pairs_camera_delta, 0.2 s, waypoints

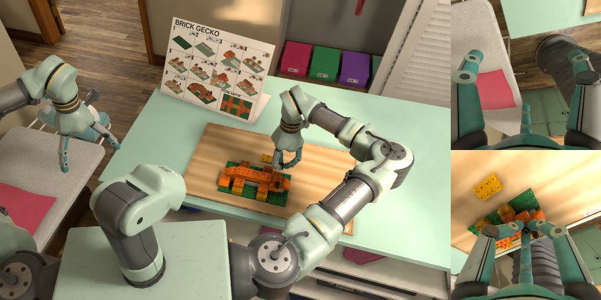R 178 43 1110, -4 72 69, 25 68 -69, 11, tips 0 -13 146, 11 6 146, -12 7 146. L -381 -9 967, -2 65 76, 100 -4 6, 142, tips 0 82 147, 71 -41 147, -71 -41 147. Base. Camera 970, 2 -65 -76

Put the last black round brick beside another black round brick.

R: position x=-2 y=+2 z=-1 rotation rx=-0.4 ry=-0.3 rz=+0.1 grip=-11 thumb thumb_x=+0 thumb_y=+8 thumb_z=-4 index index_x=-11 index_y=-6 index_z=-6 middle middle_x=+10 middle_y=-6 middle_z=-5 | L: position x=+0 y=+0 z=+0 | base forward=+0 left=+0 turn_left=+0.0
